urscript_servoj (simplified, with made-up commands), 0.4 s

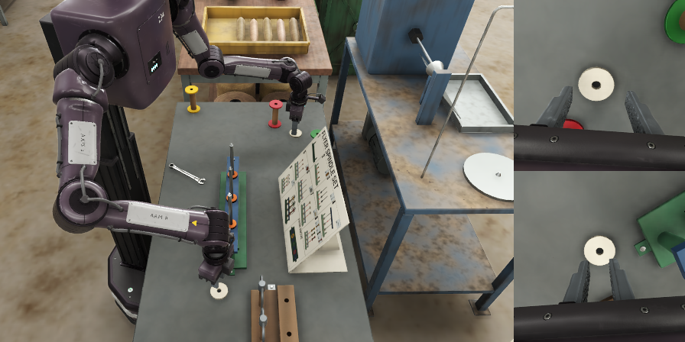R joints 36 60 -68 89 -63 -23 118, 395 -335 73, -2 0 -100, 17 98 0, 24. L joints 12 18 21 63 -53 -75 -150, 461 418 45, 0 0 -100, 4 -100 0, 65. Torso joints 871. Base. Camera 642 -888 1124, -18 68 -72, 96 27 2
right: servoj([0.6365, 1.0439, -1.1846, 1.5509, -1.0984, -0.3982, 2.0650])
right: rq_move(200)
left: servoj([0.2060, 0.3062, 0.3712, 1.1042, -0.9265, -1.3122, -2.6217])
left: rq_move(104)
set_torso([0.871])
set_base([0.000, 0.000, 0.0000])

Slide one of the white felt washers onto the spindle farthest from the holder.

right: servoj([0.6366, 1.0430, -1.1846, 1.5504, -1.0987, -0.3989, 2.0661])
left: servoj([0.2188, 0.3329, 0.3469, 1.0738, -0.9392, -1.2815, -2.6003])
set_base([0.000, 0.000, 0.0003])
